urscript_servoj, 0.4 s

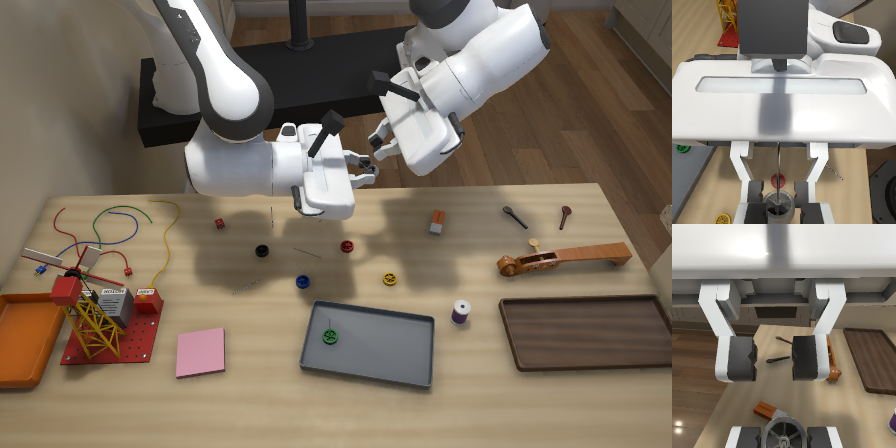R joints -6 38 23 100 88 62 43, 700 -38 194, 9 99 -14, 100 -9 1, 25. L joints -17 42 51 94 25 42 -91, 697 -14 238, -5 -77 -63, -100 7 -1, 18. Camera 1274 -221 738, -64 15 -75, 23 97 -1
servoj([-0.1015, 0.6578, 0.4065, 1.7537, 1.5369, 1.0784, 0.7539]) # right
rq_move(176) # right
servoj([-0.3043, 0.7400, 0.8925, 1.6370, 0.4344, 0.7291, -1.5852]) # left
rq_move(198) # left

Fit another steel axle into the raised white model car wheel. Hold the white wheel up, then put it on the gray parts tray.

servoj([-0.0596, 0.6442, 0.3866, 1.7455, 1.5403, 0.9359, 0.3664]) # right
rq_move(255) # right
servoj([-0.3989, 0.4274, 0.8960, 1.9258, 0.4374, 0.6050, -1.5243]) # left
